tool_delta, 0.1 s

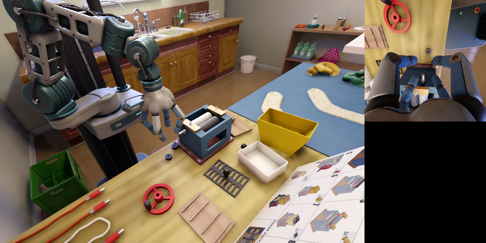R -97 374 461, 7 100 -5, 10 4 99, 57, tips 0 -38 157, 38 0 157, 0 38 157, -38 0 157. Base. Camera 524, -6 60 80, 100 10 0

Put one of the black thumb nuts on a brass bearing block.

R511497542497505501499t500500500i500500500m500500500r500500500 B500500500
